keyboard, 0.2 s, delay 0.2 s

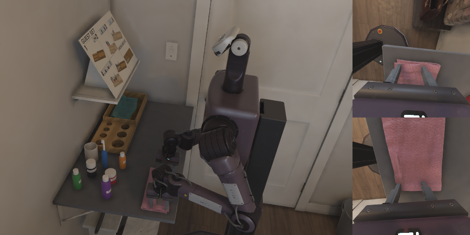R 33 1138 1161, -4 100 0, -99 -4 12, 54. L 7 1139 948, -2 100 5, -99 -3 11, 54. Base. Camera 1160, 4 57 82, 100 -7 0

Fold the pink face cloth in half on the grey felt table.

R> a1 r4 w2 L> a1 r3 s2 x3
